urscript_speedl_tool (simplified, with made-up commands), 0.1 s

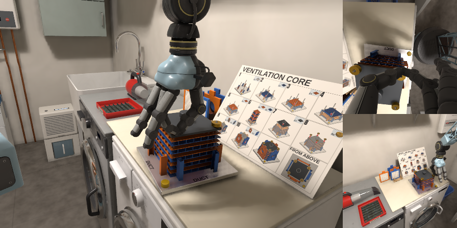R 28 228 503, 0 100 0, -88 0 -47, 0, tips 0 -4 168, 30 96 176, 0 11 173, -30 103 174. Base. Camera 402, 1 36 93, 100 -3 0

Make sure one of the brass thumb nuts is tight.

speedl(in_tool([0.031, 0.009, -0.007, 0.00, 0.03, -0.02]), a=5)
rq_move(254)
set_thumb([0.000, 0.000, 0.000])
set_index([0.000, 0.000, 0.000])
set_middle([0.000, 0.000, 0.000])
set_ring([0.000, 0.000, 0.000])
set_base([0.000, 0.000, 0.00])
